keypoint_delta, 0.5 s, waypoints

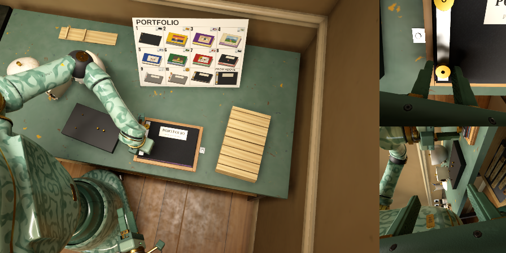R -220 1101 30, -31 17 93, 21 97 -11, 73. L -192 1191 279, -1 100 0, 92 1 -39, 30. Base. Camera 2019, 0 96 29, 100 0 0

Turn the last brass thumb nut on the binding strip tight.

R500500500 L500500500484500516515500484
